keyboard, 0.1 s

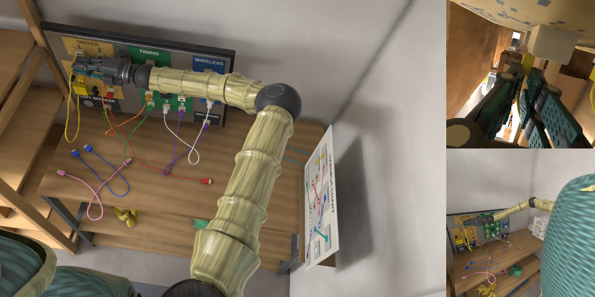R -408 835 805, -98 1 18, 1 100 -2, 11. Camera 1954, 7 85 52, 100 -8 0

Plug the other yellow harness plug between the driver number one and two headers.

> a1 r1 w2 x11
